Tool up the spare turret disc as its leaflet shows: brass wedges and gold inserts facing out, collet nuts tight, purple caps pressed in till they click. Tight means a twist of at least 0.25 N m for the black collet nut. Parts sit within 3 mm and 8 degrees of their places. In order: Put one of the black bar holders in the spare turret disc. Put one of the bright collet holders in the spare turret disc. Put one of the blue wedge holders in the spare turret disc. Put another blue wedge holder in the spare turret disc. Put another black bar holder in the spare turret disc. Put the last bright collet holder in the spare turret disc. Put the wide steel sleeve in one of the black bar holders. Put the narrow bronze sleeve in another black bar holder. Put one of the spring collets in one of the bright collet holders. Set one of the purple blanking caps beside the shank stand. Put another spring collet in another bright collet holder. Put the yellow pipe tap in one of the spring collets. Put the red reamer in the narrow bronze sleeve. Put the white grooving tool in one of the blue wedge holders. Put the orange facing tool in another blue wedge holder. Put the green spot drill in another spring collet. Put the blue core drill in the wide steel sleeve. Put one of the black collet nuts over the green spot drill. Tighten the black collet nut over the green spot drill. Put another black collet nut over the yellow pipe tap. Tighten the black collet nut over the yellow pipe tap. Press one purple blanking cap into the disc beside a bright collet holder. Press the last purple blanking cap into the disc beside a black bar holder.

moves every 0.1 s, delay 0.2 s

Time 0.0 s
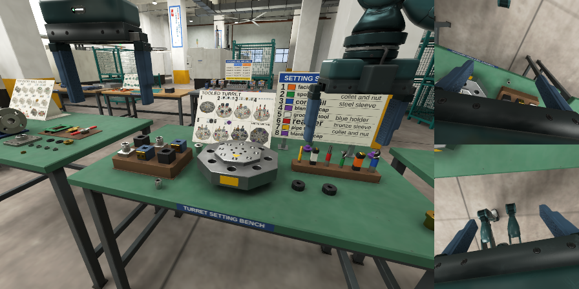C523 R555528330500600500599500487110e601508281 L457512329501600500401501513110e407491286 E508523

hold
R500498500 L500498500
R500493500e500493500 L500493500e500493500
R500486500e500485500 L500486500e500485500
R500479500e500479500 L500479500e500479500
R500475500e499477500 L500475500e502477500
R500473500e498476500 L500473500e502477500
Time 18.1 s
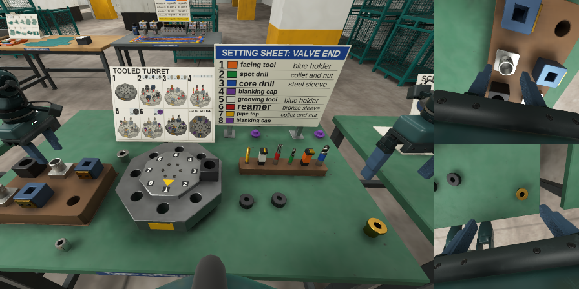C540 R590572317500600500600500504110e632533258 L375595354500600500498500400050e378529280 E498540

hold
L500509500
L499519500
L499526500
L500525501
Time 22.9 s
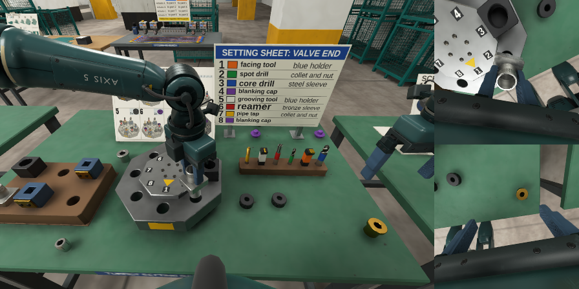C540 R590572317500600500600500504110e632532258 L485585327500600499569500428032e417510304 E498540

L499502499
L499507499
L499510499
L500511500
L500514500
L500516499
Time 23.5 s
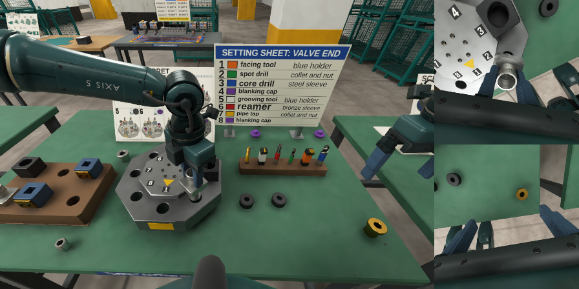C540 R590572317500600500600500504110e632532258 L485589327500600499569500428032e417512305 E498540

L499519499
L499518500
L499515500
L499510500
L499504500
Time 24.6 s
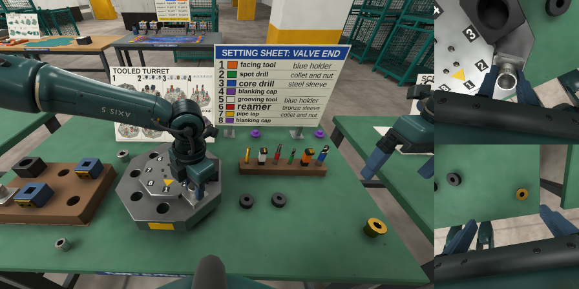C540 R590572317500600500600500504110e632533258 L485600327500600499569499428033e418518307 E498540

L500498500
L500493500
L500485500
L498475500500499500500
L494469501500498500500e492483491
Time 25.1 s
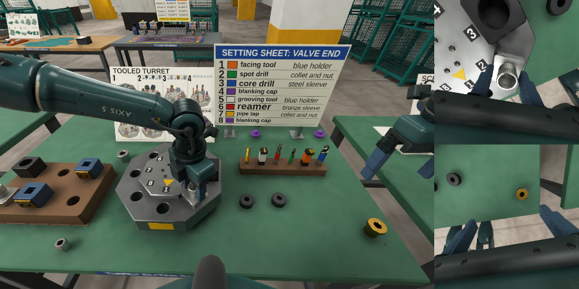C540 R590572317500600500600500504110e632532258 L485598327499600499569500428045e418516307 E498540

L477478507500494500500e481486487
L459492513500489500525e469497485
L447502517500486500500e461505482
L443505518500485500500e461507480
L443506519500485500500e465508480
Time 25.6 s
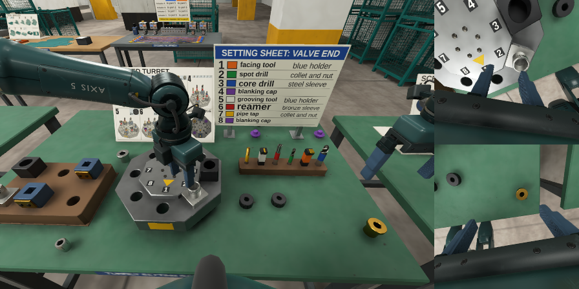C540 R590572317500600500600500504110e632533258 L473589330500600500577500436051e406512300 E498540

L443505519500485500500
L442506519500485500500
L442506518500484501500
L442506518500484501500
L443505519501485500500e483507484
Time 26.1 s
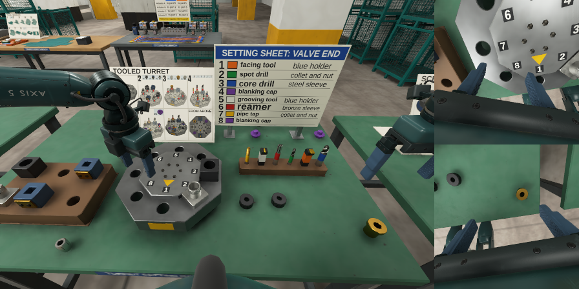C540 R590572317500600500600500504110e632533258 L442592340501600499592499460070e389518289 E498540

L443506519501485500500
L443505518501485501500
L447505517500486501500
L454505515500488500500
L467504511500491500500e496511498
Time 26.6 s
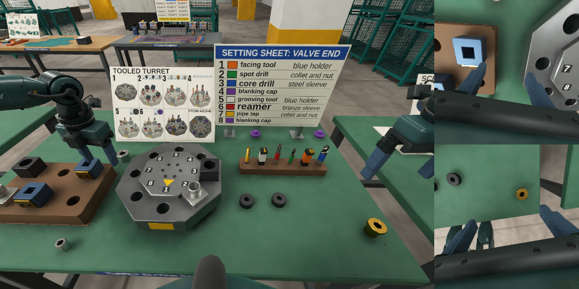C540 R590572317500600500600500504110e632533258 L411595349500600500599500487070e382522283 E498540

L480502507500495501500e497509498
L491500503501498501500
hold
L500500500
hold
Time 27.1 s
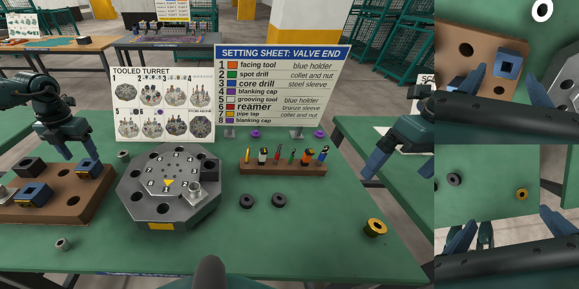C540 R590572317500600500600500504110e632533258 L399596353500600500600500498070e381526282 E498540

L500502500
L501510500
L501519500499499500500
L501524500
L501525500
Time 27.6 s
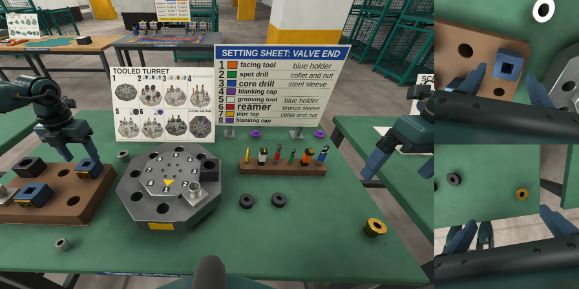C540 R590572317500600500600500504110e632533258 L399600353500600500600500499070e381527283 E498540

L500520500
L500513500
L500506500
hold
hold
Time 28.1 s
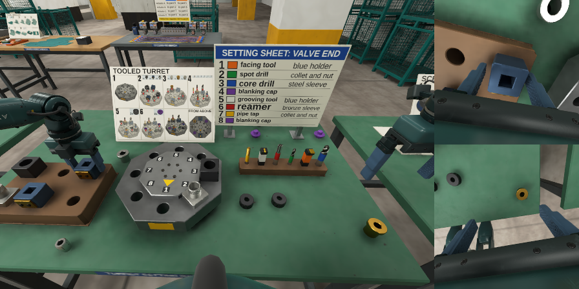C540 R590572317500600500600500504110e632533258 L399609353500600500600500499070e382531285 E498540

L500500500500500500460
L500500500500500500460
L501500500500500500460
L501500500500500500460
L500500500500500500490
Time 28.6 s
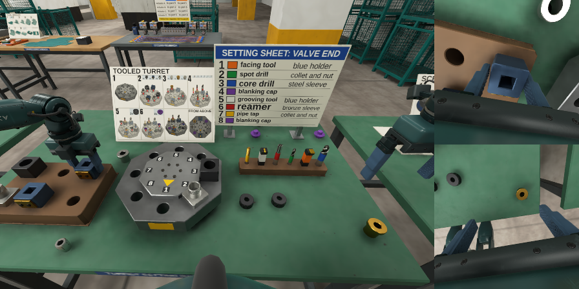C540 R590572317500600500600500504110e632533258 L399609353500600500600500499052e382531284 E498540

L500500500500500500490
L500500500500500500490
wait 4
L500495500
L500489500
L500477501
L501466501
L502463501501502500500
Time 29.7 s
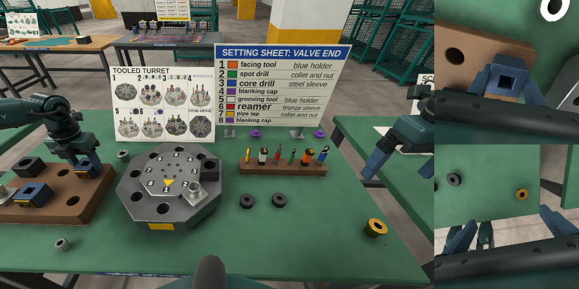C540 R590572317500600500600500504110e633532257 L399606353500600499600500499052e382530283 E498540

L504463501501505500500e501485498
L511470504500514500500e505486502
L519479506500524500500e508492508
L525488507500532500500e510496511
L527491508500537500500e512496513
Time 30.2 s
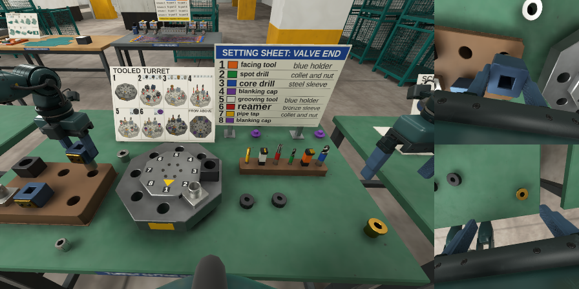C540 R590572317500600500600500504110e632532258 L403592355500600500598500479052e383524284 E498540

L529491509500539500500
L529491509500538500500
L529492509500538499500
L528492508500538499500
L529492508501539500500
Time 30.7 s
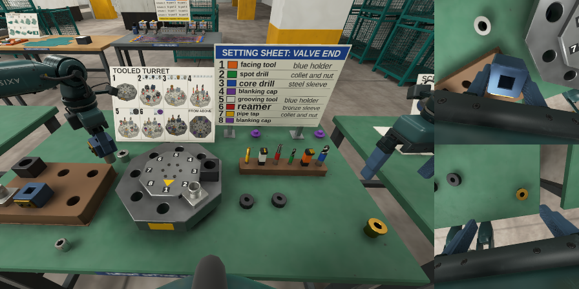C540 R590572317500600500600500504110e632532257 L418589359500600499562500422052e390523291 E498540

L529491509501539500500
L529492508500538500500e518498514
L529492508500538500500e519497514
L529492508500539500500e520499514
L529491509500539500500e521499513
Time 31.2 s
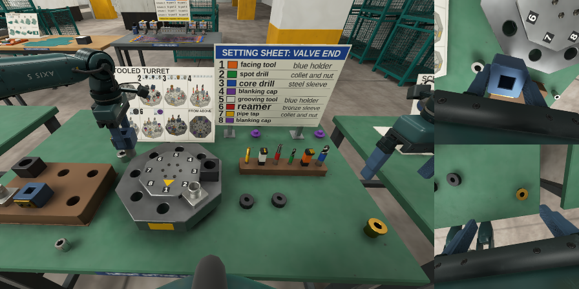C540 R590572317500600500600500504110e632532257 L433587364500600500496500400052e398524298 E498540

L528492509500538500500e521500512
L528491508500538500500e521501512
L528492508500539500500e522501511
L529491509501539499500e524499512
L529492508500538500500e525499510
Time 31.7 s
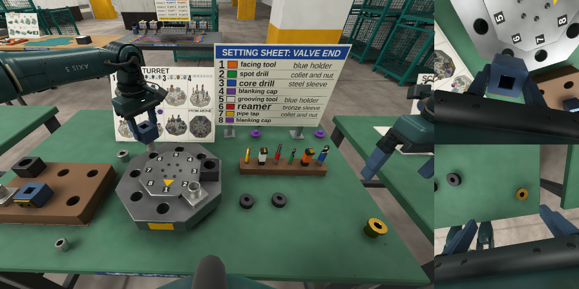C540 R590572317500600500600500504110e632532257 L448584369500600500432499427052e410524305 E498540

L529492508500538500500e526501510
L529492508500539500500e527502509
L527493508501537500500e526503509
L519503505501526500500e518504506
L511512502500514500500
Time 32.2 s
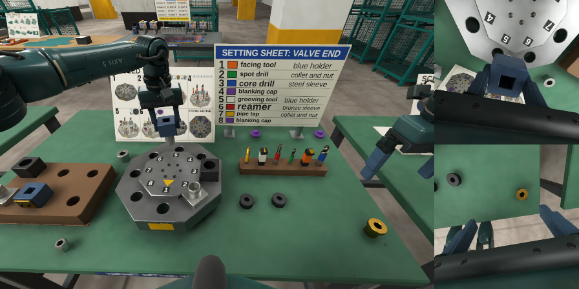C540 R590572317500600500600500504110e632532257 L463582374500600500401500488052e423526311 E498540

L503510501500506500500
hold
hold
hold
hold
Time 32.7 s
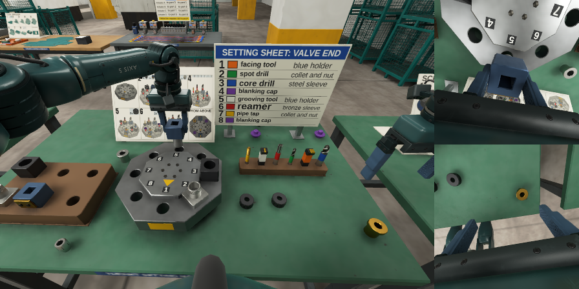C540 R590572317500600500600500504110e632532257 L466587375500600500400500501052e426528312 E498540

hold
hold
L500495498
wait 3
L500501499
L501506499501501500500
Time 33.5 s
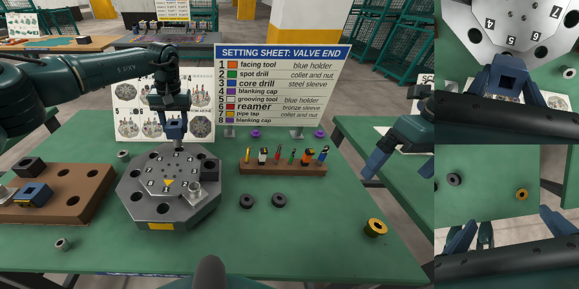C540 R590572317500600500600500504110e632532257 L466586375500600500400500501052e425528311 E498540

L501509499502501500500
L500509500
L500511499
L500514499
L500518499
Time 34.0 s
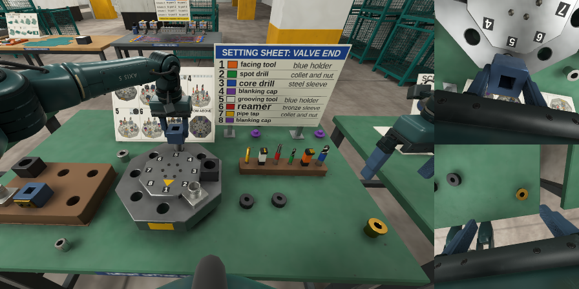C540 R590572317500600500600500504110e632532257 L466593375500600502400500502052e424530312 E498540

L500517500
L500512500
L500507499
L500502499
hold
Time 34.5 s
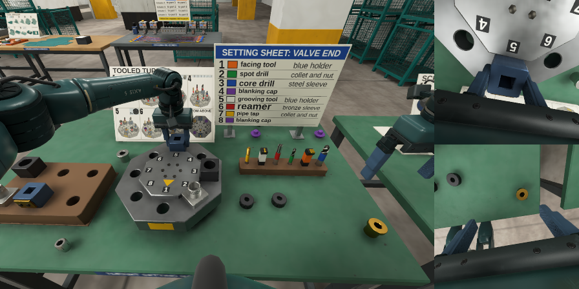C540 R590572317500600500600500504110e632532257 L466602375500600502400500502052e425535312 E498540

hold
L500500499500500500515
L500500499500500500513
L500500499
L500499500
L500494500
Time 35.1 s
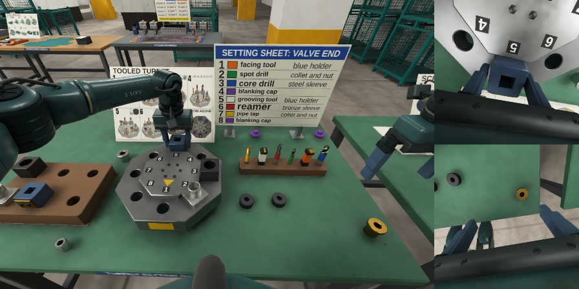C540 R590572317500600500600500504110e632533258 L466602375500600502400500502065e425535312 E498540

L500486500
L499475499500498500500
L495469497500495500500
L484476492500485500500
L473488487500474500505
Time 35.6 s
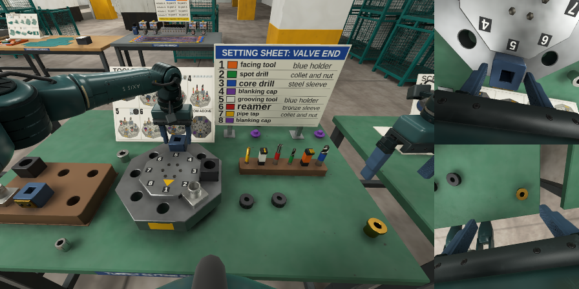C540 R590572317500600500600500504110e632533258 L465594375500600502400500500065e423531312 E498540

L465498483499466500500e465489485
L462502482499463500500e464492483
L461502481500462500500e464495482
L461503481500461500500e465497480
L461503481499461500500e468497479
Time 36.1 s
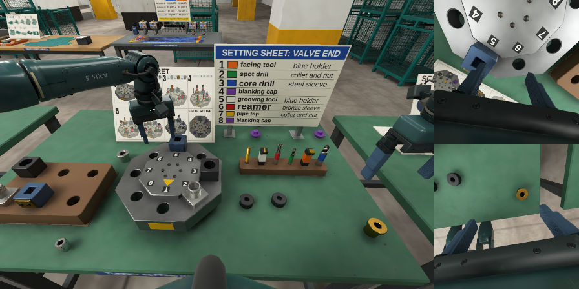C540 R590572317500600500600500504110e632533258 L450590367499600502414500449070e405526304 E498540

L461504480499461500500e470497478
L461503480499461500500
L461503481500461500500
L461503481500462500500
L462503481500462500500
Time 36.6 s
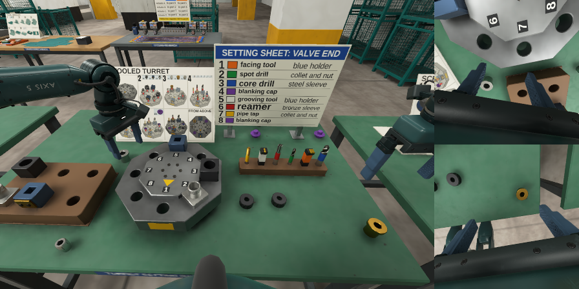C540 R590572317500600500600500504110e632533258 L429592356499600500468500405070e389525292 E498540

L462503481499461500500
L461503481499461500500
L461502481500462500500
L461503480500462500500e482502472
L462503480500461500500
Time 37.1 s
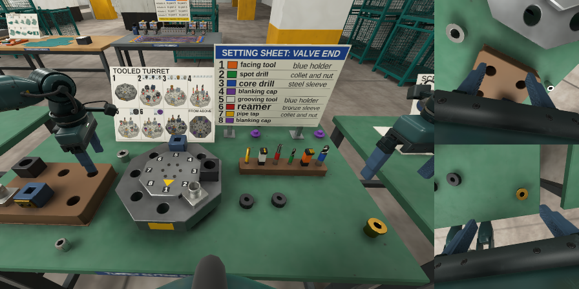C540 R590572317500600500600500504110e632533258 L409593346499600500537500407070e377527277 E498540

L462503481500461500500
L461503481500462500500
L461503482500462500500
L463503482500463500500
L467502483500467501500
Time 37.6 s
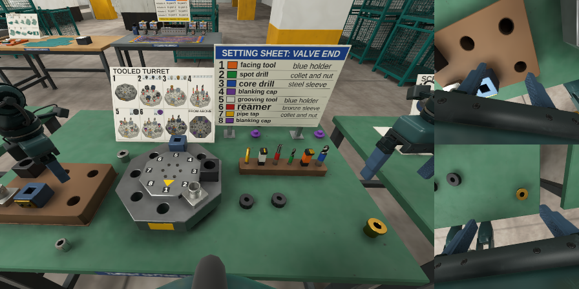C540 R590572317500600500600500504110e632533258 L388595335500600500589500454070e369531262 E498540

L475502488500476501500
L485501493500484500500
L493501497
hold
hold
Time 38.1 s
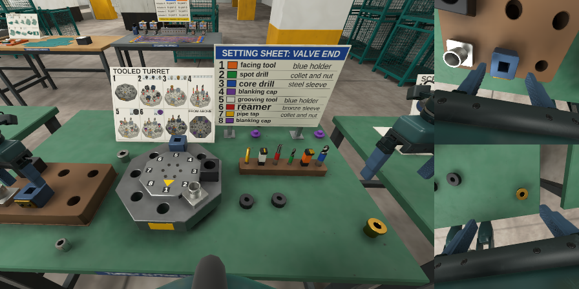C540 R590572317500600500600500504110e632533258 L375596329500600500600500498070e367534255 E498540

L500500500
hold
hold
L500500500500499500500
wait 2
L500510500
L499520500
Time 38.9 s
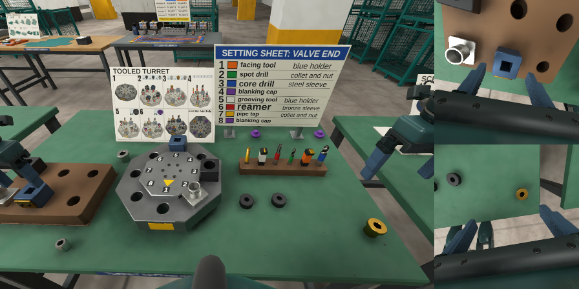C540 R590572317500600500600500504110e632533258 L375596329500600500600500499070e367534255 E498540

L499526500
L500525501500501500500
L501520500
L500514500
hold
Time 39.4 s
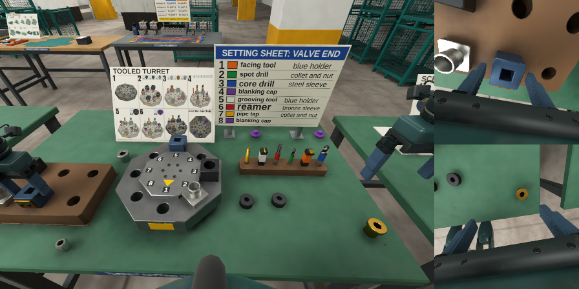C540 R590572317500600500600500504110e632533258 L375607329500600500600500498070e367536256 E498540

L500502500
Le501495501
L500500500500500500460
L500499501500500500460
L500500500500500500460
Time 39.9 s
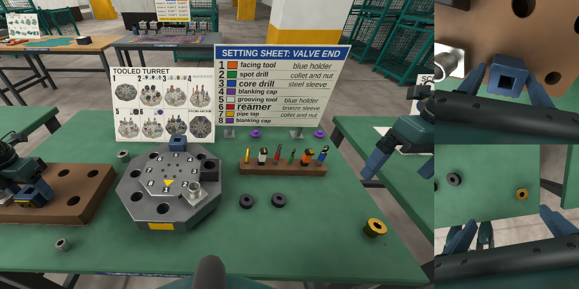C540 R590572317500600500600500504110e632533258 L375609329500600500600500498069e368534257 E498540

L500500500500500500460
L500500500500500500490
L500500500500500500490
L500500500500500500490
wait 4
L500495500
L500488500
L500476500
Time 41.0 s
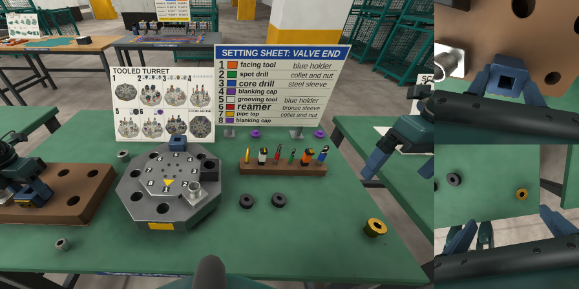C540 R590572317500600500600500504110e632532258 L375609328500600500600500498052e368534257 E498540

L501465500
L501457500
L502459500
L513466499
L527475497
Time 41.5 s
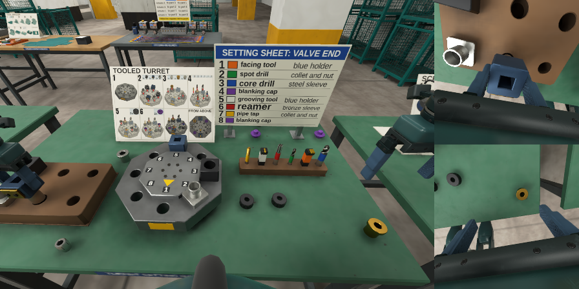C540 R590572317500600500600500504110e633532258 L375594328500600500600500498052e367533254 E498540

L545484495
L558491494
L565496492e506489516
L566496492500500500500
L565496492
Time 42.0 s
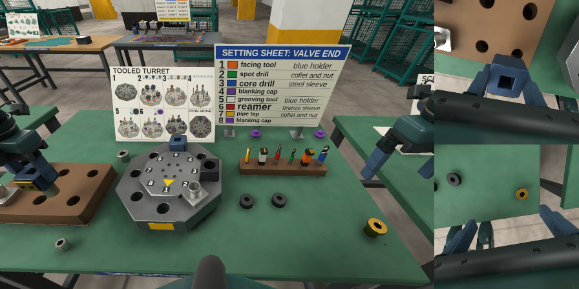C540 R590572317500600500600500504110e633532257 L399588326500600500600500498052e369530258 E498540

L566496492
L566496492500500500500
L566495492e524482538
L565496492e530480540
L564496493e535483541
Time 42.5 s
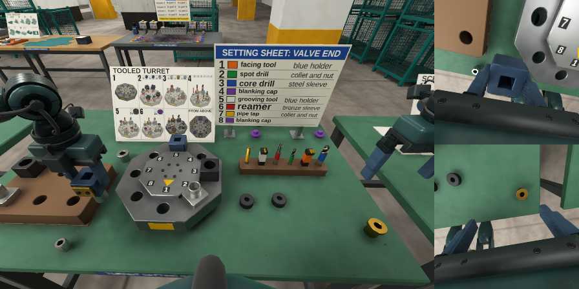C540 R590572317500600500600500504110e632532258 L433587322500600500600500498052e377522274 E498540

L561496493e538486539
L555496494e538488534
L540496495e530492524
L525496497e519495514
L511497499e509498506
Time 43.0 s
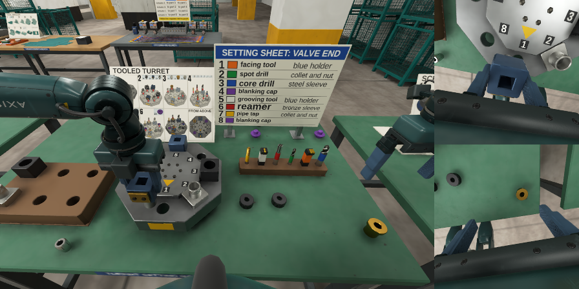C540 R590572317500600500600500504110e632532257 L462587319500600500600500498052e394516293 E498540

L504497500e504499502
Le501499500
hold
L500497500
L500502501
L501506501501500500500
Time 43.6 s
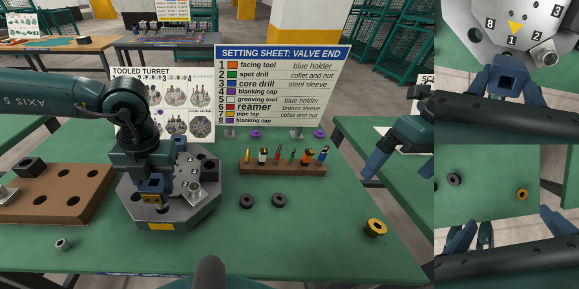C540 R590572317500600500600500504110e632533257 L465587319500600500600500498052e396515294 E498540

L501508500
L500508500501500500500
L500512500
L500515500
L500519501
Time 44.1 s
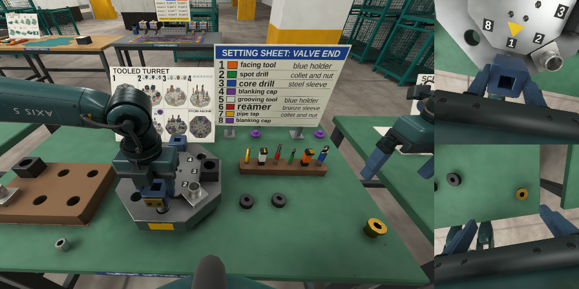C540 R590572317500600500600500504110e632533258 L465593319500600501600500498052e397518296 E498540

L500517501
L500513501
L500508501
L501502500
hold
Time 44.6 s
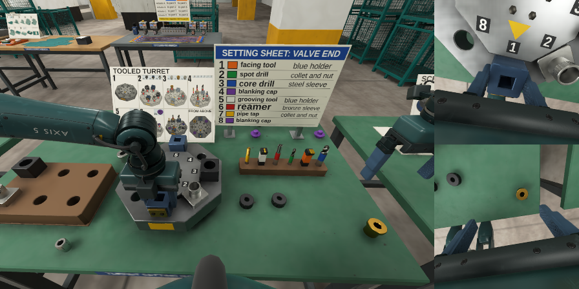C540 R590572317500600500600500504110e632533258 L465602319500600501600500498052e398523298 E498540

hold
L501501501501500500514
L500500501501500500513
L500500499500500500500
L499499498
L500494499e500494498
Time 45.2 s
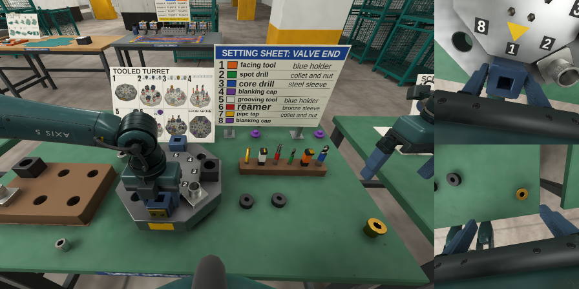C540 R590572317500600500600500504110e632533258 L465602320500600502600500498065e397523298 E498540

L500486500e498489496
L499474500
L494468501
L477476507
L459489513499500500505
